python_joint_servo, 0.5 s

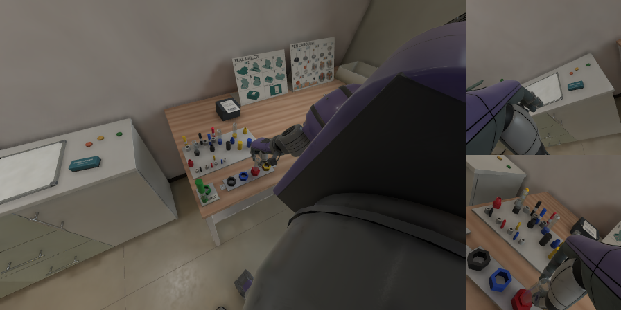R joints 25 101 -62 129 -2 -34 104, 305 -393 83, 2 0 -100, 99 -15 2, 7, tips 15 31 124, 15 62 125, 7 45 63, -11 43 56. L joints 96 60 -38 117 74 -106 44, 446 265 445, 0 0 -100, -100 0 0, 96, tips 15 12 123, 21 -106 124, 4 -106 125, -13 -107 122. Torso joints 496. Base. Head -45 50. Camera 104 -54 577, 45 -45 -77, -71 -71 0
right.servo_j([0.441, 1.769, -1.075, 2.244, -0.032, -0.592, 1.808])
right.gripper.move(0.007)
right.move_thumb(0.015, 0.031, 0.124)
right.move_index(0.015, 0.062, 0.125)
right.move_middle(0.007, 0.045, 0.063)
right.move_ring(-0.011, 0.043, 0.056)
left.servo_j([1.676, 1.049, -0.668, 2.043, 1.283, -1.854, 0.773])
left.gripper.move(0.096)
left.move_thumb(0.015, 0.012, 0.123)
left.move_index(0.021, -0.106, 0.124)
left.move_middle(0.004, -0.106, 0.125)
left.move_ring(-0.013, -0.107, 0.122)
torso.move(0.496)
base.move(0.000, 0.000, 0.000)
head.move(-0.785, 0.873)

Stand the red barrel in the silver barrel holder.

right.servo_j([0.440, 1.763, -1.082, 2.235, -0.047, -0.584, 1.811])
right.gripper.move(0.005)
right.move_thumb(0.015, 0.030, 0.124)
right.move_index(0.015, 0.063, 0.125)
